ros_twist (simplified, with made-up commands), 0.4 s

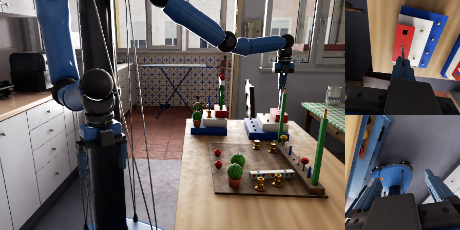R 480 -216 166, 0 0 -100, 0 -100 0, 94. L 287 808 252, 0 0 -100, -67 -74 0, 5. Base. Camera 1123 -431 495, -80 54 -27, 56 83 0

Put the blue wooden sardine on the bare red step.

right_twist: {linear: {x: 0.000, y: 0.000, z: 0.000}, angular: {x: 0.00, y: 0.00, z: 0.00}}
right_gripper: {position: 0.094}
left_twist: {linear: {x: -0.002, y: 0.001, z: -0.026}, angular: {x: 0.00, y: 0.00, z: 0.02}}
left_gripper: {position: 0.000}
cmd_vel: {linear: {x: 0.000, y: 0.000}, angular: {z: 0.000}}
